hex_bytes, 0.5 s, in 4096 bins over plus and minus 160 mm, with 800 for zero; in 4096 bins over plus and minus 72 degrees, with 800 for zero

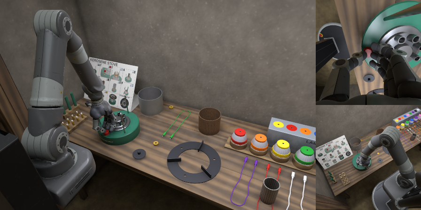R -360 865 1014, 1 100 1, 60 -1 80, 8, tips 0 -16 175, 30 15 178, 0 16 178, -30 14 178. Base. Camera 1764, -5 58 81, 100 8 0

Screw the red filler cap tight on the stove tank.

7E97F18038067F7EBAF488008008008008008008007F27FD800800800800800800
